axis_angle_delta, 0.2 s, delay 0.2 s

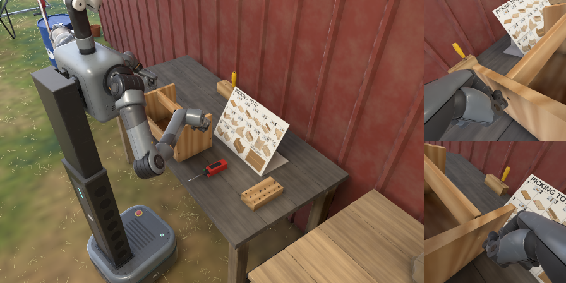R 392 -220 973, -6 23 -97, 96 26 0, 0, tips 38 63 102, 25 42 64, 6 40 64, -13 37 60. L 473 246 974, -14 -20 -97, -82 57 0, 0, tips 38 -63 102, 25 -42 65, 6 -41 65, -13 -38 59. Base. Camera -481 -1200 2048, 53 54 -66, 70 -71 -1

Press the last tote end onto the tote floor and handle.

right position: 0.3 1.5 -0.6; thumb: 0.0 0.1 -0.1; index: 0.0 0.0 0.1; middle: 0.0 0.0 0.0; ring: 0.0 0.0 0.0
left position: -0.2 -1.5 -0.6; gripper: 0.1; thumb: 0.0 -0.1 -0.1; index: 0.0 0.0 0.0; middle: 0.0 0.0 0.0; ring: 0.0 0.0 0.0
base: 0.0 0.0 0.1
